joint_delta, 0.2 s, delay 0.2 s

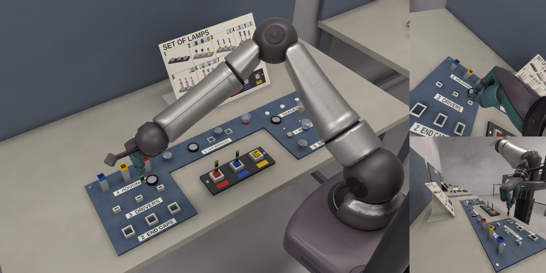R joints 4 60 58 93 -100 62 103, 575 268 150, 0 0 -100, 99 -16 0, 0, tips 15 37 125, 17 51 126, 7 44 67, -10 41 60, -22 40 55. Torso joints 807. Camera -89 574 962, 55 -46 -70, -67 -75 -3

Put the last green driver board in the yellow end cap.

R693398537674504431495500t501507498i501494498m500500500r500500500l500500500
